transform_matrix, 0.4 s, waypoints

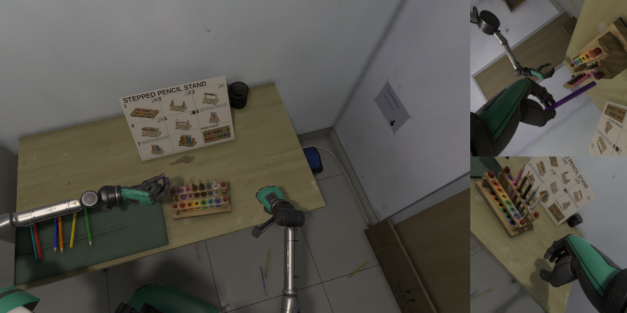R 607 -219 899, 10 -7 -99, 62 78 1, 24, tips 15 27 124, 21 66 125, 4 66 126, -13 67 122, -28 69 110. L 532 126 993, 95 -25 -18, 28 95 15, 6, tips 15 -36 124, 23 -57 126, 6 -57 125, -10 -42 56, -22 -42 51. Base. Camera 271 -228 1937, 41 16 -90, 37 -93 1
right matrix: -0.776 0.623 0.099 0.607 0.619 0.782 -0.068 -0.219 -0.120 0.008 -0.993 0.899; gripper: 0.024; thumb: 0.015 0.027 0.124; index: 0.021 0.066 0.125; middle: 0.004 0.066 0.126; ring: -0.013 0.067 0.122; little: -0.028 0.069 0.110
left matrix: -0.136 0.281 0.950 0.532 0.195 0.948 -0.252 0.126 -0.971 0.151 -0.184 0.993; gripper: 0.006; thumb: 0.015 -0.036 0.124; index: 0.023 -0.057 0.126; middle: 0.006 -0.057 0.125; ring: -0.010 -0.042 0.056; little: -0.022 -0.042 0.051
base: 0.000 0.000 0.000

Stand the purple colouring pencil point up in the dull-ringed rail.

right matrix: -0.776 0.623 0.099 0.607 0.619 0.783 -0.068 -0.219 -0.120 0.008 -0.993 0.900; thumb: 0.016 0.027 0.124; ring: -0.012 0.066 0.122
left matrix: -0.094 0.104 0.990 0.554 0.020 0.994 -0.103 0.101 -0.995 0.011 -0.095 0.976; gripper: 0.000; thumb: 0.016 -0.044 0.122; index: 0.023 -0.052 0.124; middle: 0.006 -0.052 0.124; ring: -0.011 -0.042 0.056; little: -0.021 -0.042 0.051
